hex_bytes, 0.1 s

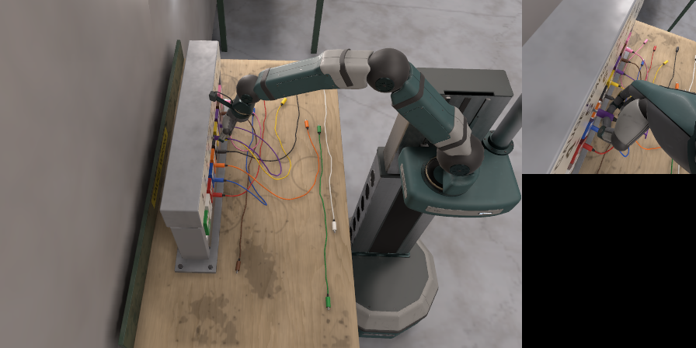R -122 1085 816, -42 75 -51, 6 58 81, 2, tips 18 34 106, 19 57 108, 7 45 62. Base. Camera 1340, 0 84 54, 100 0 0

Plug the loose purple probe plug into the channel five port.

80B7FF806800800800FFF800800800800800800800800800800800800
